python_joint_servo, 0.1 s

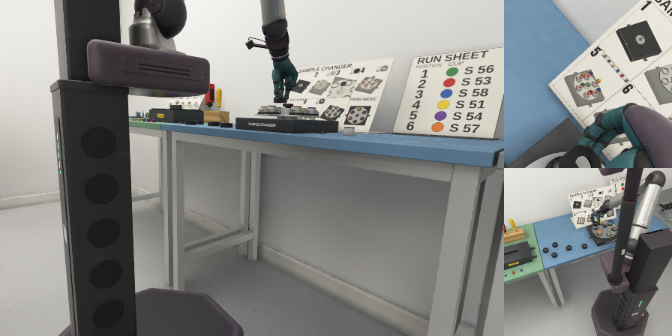R joints 44 39 57 116 105 -16 -138, 528 75 936, 0 0 -100, 91 41 0, 38, tips 15 19 124, 24 73 126, 6 72 125, -10 43 56, -22 42 51. Torso joints 680. Base. Camera -217 -698 861, 62 77 -17, 78 -62 3
arm.servo_j([0.761, 0.674, 0.996, 2.020, 1.829, -0.275, -2.410])
arm.gripper.move(0.038)
arm.move_thumb(0.015, 0.019, 0.124)
arm.move_index(0.024, 0.073, 0.126)
arm.move_middle(0.006, 0.072, 0.125)
arm.move_ring(-0.010, 0.043, 0.056)
arm.move_little(-0.022, 0.042, 0.051)
torso.move(0.680)
base.move(0.000, 0.000, 0.000)

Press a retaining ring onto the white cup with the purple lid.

arm.servo_j([0.700, 0.669, 0.913, 2.024, 1.744, -0.231, -2.308])
arm.gripper.move(0.023)
arm.move_thumb(0.017, 0.043, 0.119)
arm.move_index(0.022, 0.059, 0.123)
arm.move_middle(0.006, 0.061, 0.122)
arm.move_little(-0.021, 0.041, 0.052)
